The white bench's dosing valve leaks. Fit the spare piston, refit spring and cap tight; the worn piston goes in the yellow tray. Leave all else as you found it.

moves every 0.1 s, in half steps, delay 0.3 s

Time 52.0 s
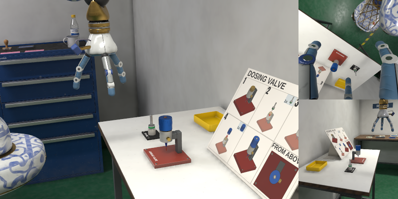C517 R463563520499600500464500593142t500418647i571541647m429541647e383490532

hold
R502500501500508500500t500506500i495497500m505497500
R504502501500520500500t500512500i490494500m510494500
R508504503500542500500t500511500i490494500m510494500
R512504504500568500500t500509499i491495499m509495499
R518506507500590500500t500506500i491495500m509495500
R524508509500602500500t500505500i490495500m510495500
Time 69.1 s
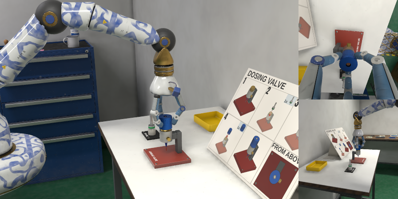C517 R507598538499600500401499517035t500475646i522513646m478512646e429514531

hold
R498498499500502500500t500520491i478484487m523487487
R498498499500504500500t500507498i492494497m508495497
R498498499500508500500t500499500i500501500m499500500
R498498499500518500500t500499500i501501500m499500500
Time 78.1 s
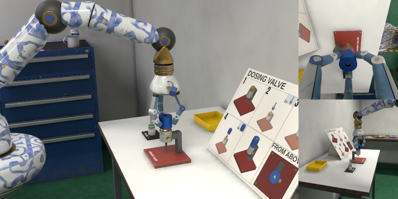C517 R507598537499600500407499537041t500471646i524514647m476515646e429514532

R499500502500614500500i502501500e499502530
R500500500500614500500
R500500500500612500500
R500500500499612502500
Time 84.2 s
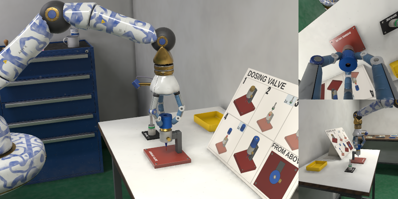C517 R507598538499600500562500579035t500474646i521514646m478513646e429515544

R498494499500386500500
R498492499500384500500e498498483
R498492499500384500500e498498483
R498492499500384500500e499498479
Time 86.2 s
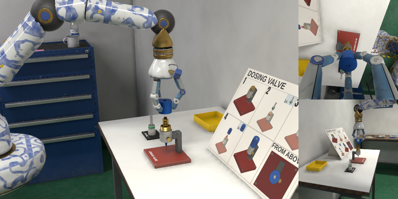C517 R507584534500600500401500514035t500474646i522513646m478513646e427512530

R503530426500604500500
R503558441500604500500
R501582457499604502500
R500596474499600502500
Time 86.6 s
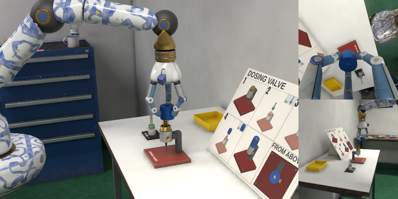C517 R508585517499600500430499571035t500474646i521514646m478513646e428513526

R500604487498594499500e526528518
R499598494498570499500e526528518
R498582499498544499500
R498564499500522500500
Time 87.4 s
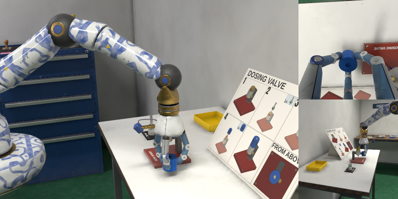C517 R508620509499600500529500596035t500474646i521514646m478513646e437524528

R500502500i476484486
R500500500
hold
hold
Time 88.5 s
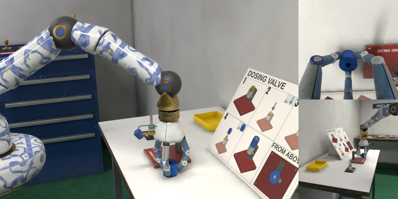C517 R508624509499600501530500595039t500473646i523515647m477514646e438526528

R500470500t500495500
R500444500t500497500i504501499
R500418500
R499398504
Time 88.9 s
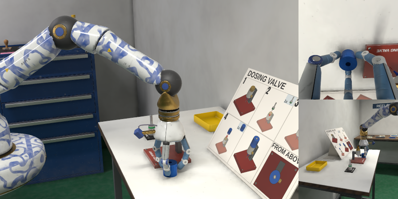C517 R508623509499600501529500596045t500469646i526516647m474515646e438525528

R500388510
R498392524
R499408540
R498436557
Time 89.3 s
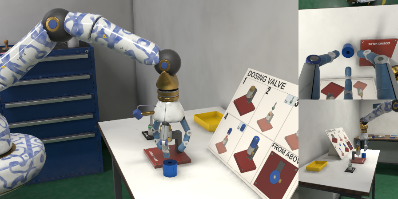C517 R508606509499600501529500596052t500466646i529517646m471517646e434519528

R497462572
R498482583
R498496583500500500500e493496541
R498512567
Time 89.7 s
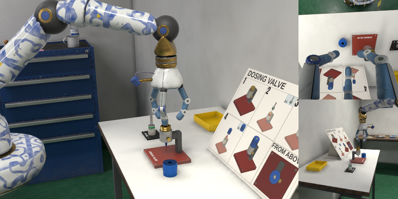C517 R508587517499600500529500596052t500466646i529517646m471517646e429514531

R498522547
R498522524
R500518510
R500510503
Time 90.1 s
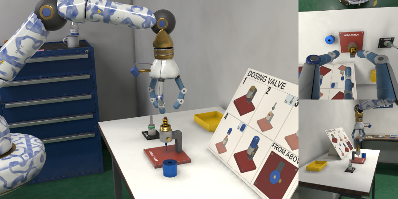C517 R507585534499600500529500596052t500466646i529517646m471517646e427513539

R500504500
hold
hold
R501510498t500502500i499499500m502499500
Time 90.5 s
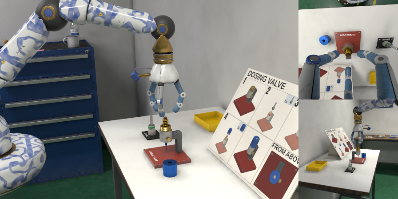C517 R507589538499600500529500596052t500466646i529517646m471517646e427513540

R500520500t500504500i497498500m504498500
R500530500t500504500
R500536500t500504500i497498500m504498500
R500530500t500504500i497498500m504498500
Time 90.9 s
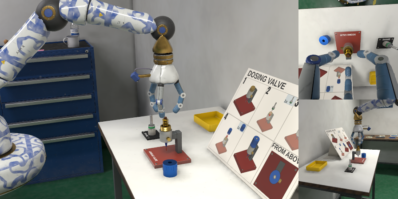C517 R507590537499600500529500596051t500467646i529517646m471517646e427513540

R500520500t500504500i497498500m504498500
Rt500504500i497498500m503498500
R500502500t500504500i497498500m503497500
Rt500504500i497498500m503497500
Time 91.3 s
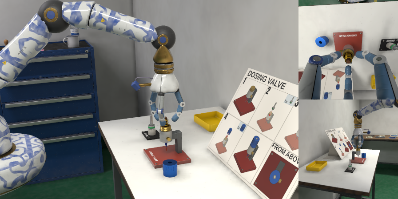C517 R507596538499600500529500596043t500471646i526515646m475515646e429515541

Rt500504500i497498500m504498500
Rt500504500i497499500m504498500
Rt500504500i497499500m504498500
Rt500504500i497498500m504498500
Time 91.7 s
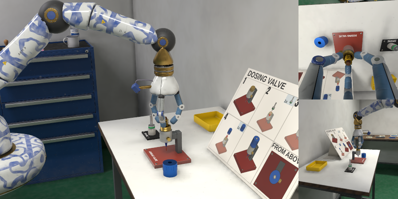C517 R507598538499600500529500596032t500477646i522512646m479512646e429515541

Rt500504500i497498500m504498500
Rt500504500i497498500m504498500
Rt500504500i497498500m504498500
R500500500500502500500t500502500i497498500m504497500
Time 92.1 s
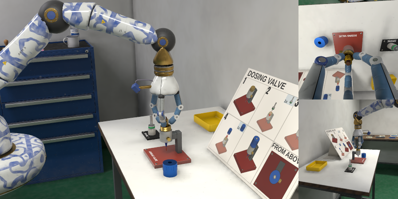C517 R507598538499600500529500596023t500482646i519511646m484509646e429515541

R500498500t500499500i499500501m499500500
R500488500t500503498i497498498m504497497
R500476500t500504498i496498498
R498454499500498500500m505497498
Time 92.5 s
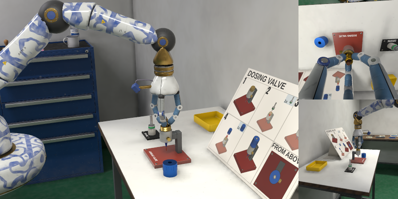C517 R507598538499600500529500596017t500485647i516509646m487508647e429515541

R499434502t500504499
R493434509
R483452522
R466472542
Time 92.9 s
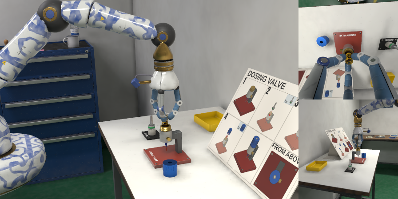C517 R507593538499600500529500596016t500485646i516509646m487507646e428514540

R450490563
R444504573
R447518570
R454542558
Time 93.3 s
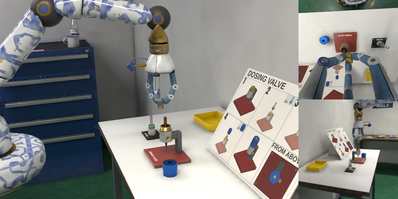C517 R504582541499600500529500596016t500486647i516509646m487508647e422509542

R464566545
R477590533
R487608520e520520523
R494606508
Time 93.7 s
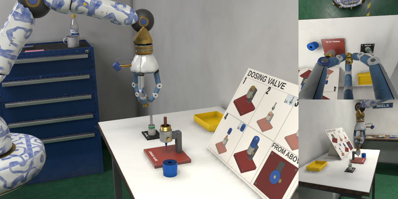C517 R491587557500600500529500596016t500486647i516509646m487508647e414503546

R496596502
R498576499
R500558500
R500538500
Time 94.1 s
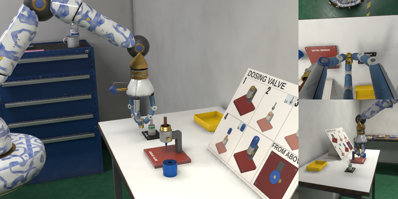C517 R487608562499600500529500596016t500486647i516509646m487508647e417507551

R498522499
R500508500
R500502500
hold
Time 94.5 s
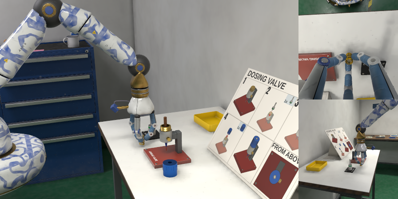C517 R487622562499600500529500596016t500486647i516509646m487508647e422512552

hold
R500500500500502500500t500503499m504497498
Rt500501499i499499499m501499499
Rt500499500i501500500m499500500
Rt500499500i501501500m499501500
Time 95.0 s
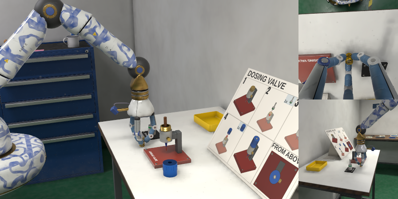C517 R487623562499600500529500596016t500486647i516509646m487508647e423512552

R500500500500498500500t500498500i502501500m498501500
R500496500t500497500i502501500m498501500
R501484498t500495500i504502500m496502500
R500468500t500492500i506504500m493504500
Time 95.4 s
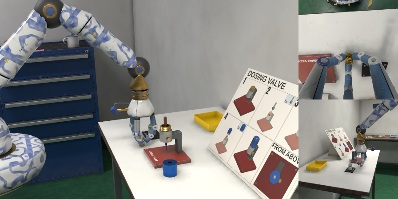C517 R487623562499600500530500596018t500485647i517510646m486508647e423512552

R498444499i504503500
R501418498i501501500
R504396495
R507386491
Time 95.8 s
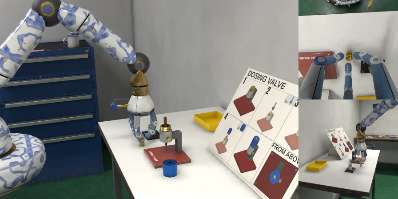C517 R487620562499600500529500596027t500479647i521511646m482510647e421511552

R517394478
R527414463
R541442448
R550466437
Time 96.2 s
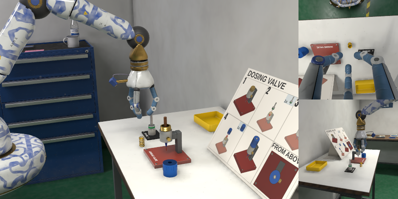C517 R488595560500600500529500596034t500475647i522513646m478513647e414504548

R555486431
R555498431
R542512444
R530522460e529524492
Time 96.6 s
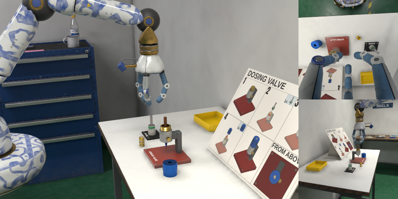C517 R498584549499600500529500596034t500475647i522513646m478513647e417506544

R516522480
R508518493
R501510498
R500504500
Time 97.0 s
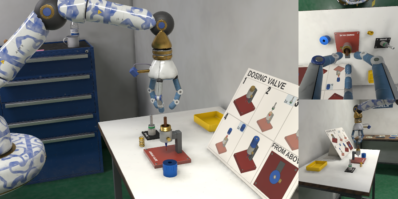C517 R506586538499600501529500596034t500475647i522513646m478513647e426512540

hold
hold
hold
R497508500t500505500i497498501m505497500
R497520500
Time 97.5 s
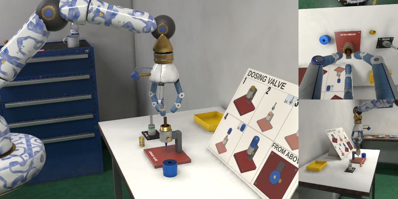C517 R507589538499600500529500596034t500475647i522513646m478513647e427513540

R500532500t500505500i496498500m505497500
R500538500t500505500i495497500m505497500
R502528501t500505500i495497500m505497500
R500516500t500505500i495497500m505497500
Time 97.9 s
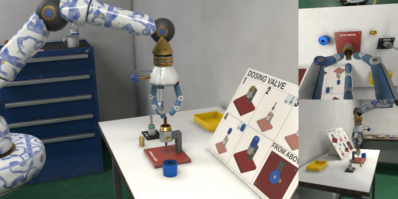C517 R507592538499600500529500596026t500480647i520511647m482511647e427513540

R500508500t500505500i495497500m505497500
Rt500505500i495497500m505497500
Rt500505500i495497500m505497500
Rt500503500i495497499m501499499
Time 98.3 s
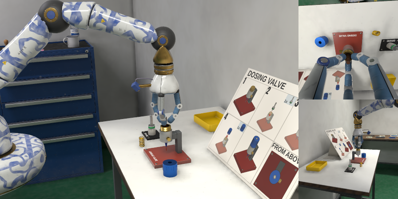C517 R507597538499600500529500596014t500485647i514508647m488507647e429515541

Rt500501499i498499499m503498498
Rt500507496i491495495m510494494
R500498500t500512494i486492491m516490491
R500486500t500512494i485491490m516490490
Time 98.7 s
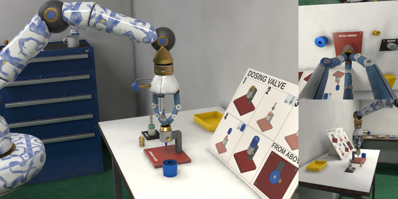C517 R507598538499600500529500596007t500489647i510506648m490506648e429515541

R500470500
R499446502i485492491
R503432505i485493491
R512440520501500498500t500513493i483492489m516489489
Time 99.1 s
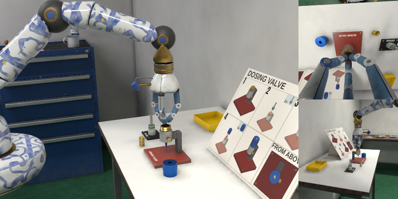C517 R507596538499600500529500596004t500490646i510505647m492505647e429515541

R524462537502498494500t500515492i481490488m518488488
R541486564506496487500t500516491i480489486m520487486
R554502584507496478500
R561510597511496470500
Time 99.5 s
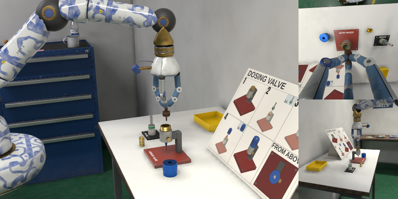C517 R509583541500600501529499596004t500490646i509505646m492505647e427513541

R565512605513494464500
R566512606513492462500
R568512608513492462500
R568512608513494462500
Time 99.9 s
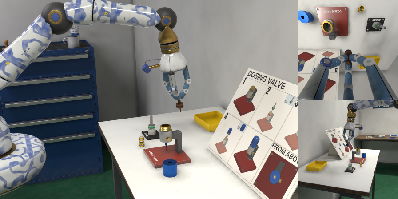C517 R521584560518598508524488596004t500490646i509505646m492505647e429516545

R566516606513494462500
R566526601511494460500
R565538592511494460500
R557554579511494463500
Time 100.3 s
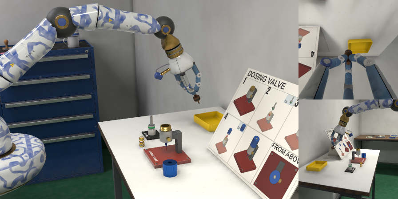C517 R534586581539590516516476596004t500490646i509505646m492505647e431520552

R548564561510496465500
R536564539507498472500
R522558520504498483500
R514542508
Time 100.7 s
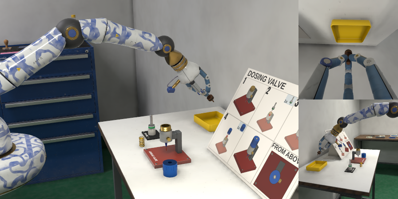C517 R549596603563573527502464593004t500490646i509505646m492505647e435530560

R508524503501500496500i479490486m519486486
R503512500
hold
hold
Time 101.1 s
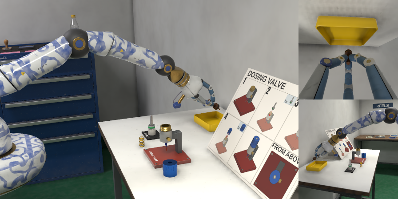C517 R554606608570565529497462592004t500490646i509505646m492505647e438538562

R500500500
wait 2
R500510497
R500524497
R501540496
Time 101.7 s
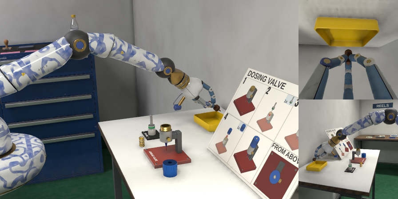C517 R555608608570565529497462592004t500490646i509505646m492505647e439539563

R501546496
R500536497
R499522502
R499510502
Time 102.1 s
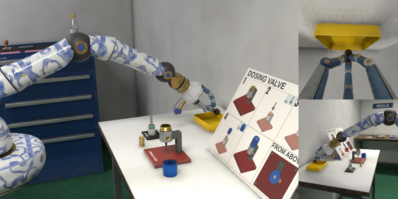C517 R555613607570565529497462592004t500490646i509505646m492505647e440541562

hold
hold
hold
R500498500502502501500t500508496i489495494m510493494
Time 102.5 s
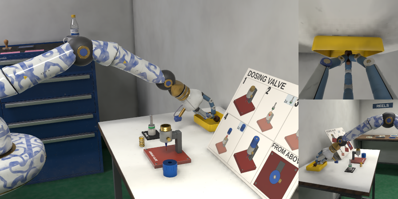C517 R555619607570565529497462592004t500490646i509505646m492505647e441544562

Rt500500499i499500500m501500500
Rt500499500i501500500m499500500
R498500499500498500500t500499500i501501500m499501500
R500498500t500499500i501501499m498501499
R501492498t500498499i502501499m498501499
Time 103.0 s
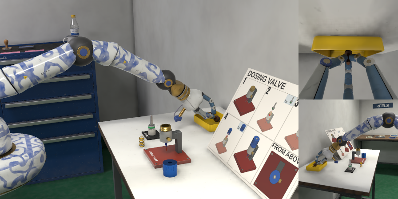C517 R555619607570565529498461592005t500489647i510505647m491505647e441545563

R497484498t500491499i507505499m492504499
R492474497t500488500i510507500m489506500
R485450496499500504500i508505500
R476432491497502510500e473450509
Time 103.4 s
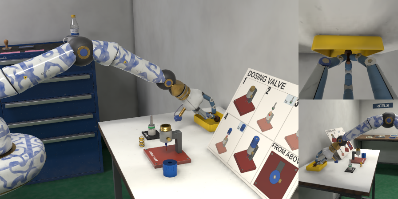C517 R555618607570565529497461592010t500487647i512506646m489507647e441544562

R460420486493504525500
R441420481490506538500
R423432475488506547500
R410448469484508552500
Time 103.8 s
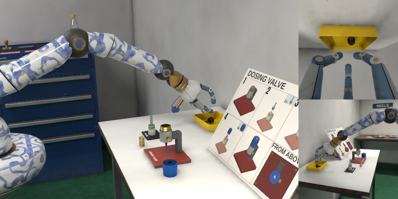C517 R552608606568567528499462593032t500475647i521512646m479512647e438536562

R401464467483508553500
R395474468483508553500
R394478467482510552500
R398482467483510548500
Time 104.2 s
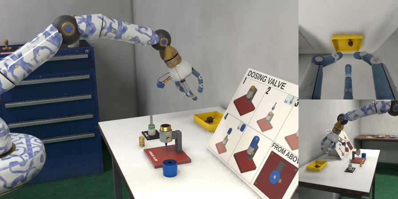C517 R538595601548585521512470595034t500475647i521512646m479513647e431526563

R408492471487506538500
R422506473490504525500
R438526479494502513500
R454544487
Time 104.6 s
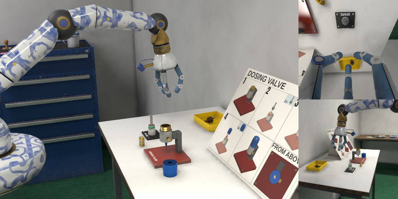C517 R512589592511599505527492596034t500475647i521512646m479513647e428522562

R473552492
R487548494
R494536498e501508511
R498520499
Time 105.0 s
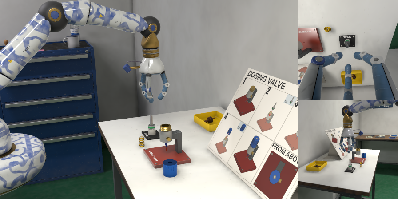C517 R497594587500600501529499596034t500475647i521512646m479513647e422515561

R500510500
hold
hold
hold
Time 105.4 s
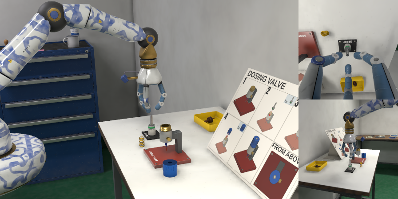C517 R496602587499600501529500596034t500475647i521512646m479513647e422516563

R501510498t500505500i496498500m504497500
R501522498
R501534498t500505500m504497500
R501538498t500505500i496498500m505497500
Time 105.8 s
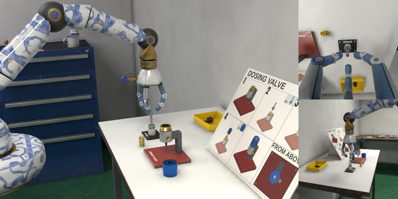C517 R496603587500600501529500596033t500475647i521512646m479513647e422516563

R500530497t500505500m505498500
R498520499t500505500i496498500m505498500
Rt500505500i496498500m505497500
Rt500505500i496498500m505497500
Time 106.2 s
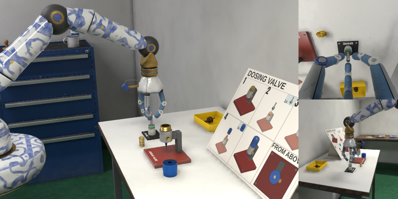C517 R496610586499600500529500596021t500482647i517510646m484509647e424518563

Rt500505500i496498500m505497500
R500500500t500505500i496498500m505497499
Rt500500499i496498500m501499499
Rt500504498i497498498m505497497
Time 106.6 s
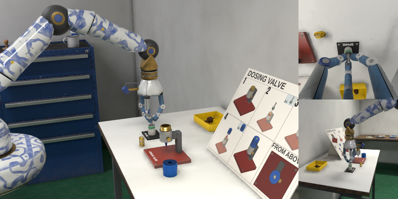C517 R496612586500600501529500596010t500488647i512507646m489506647e424519564

R500498500t500510494i490494493m513492492
R500488500t500513494i487492491m516491490
R500476500
R500460500
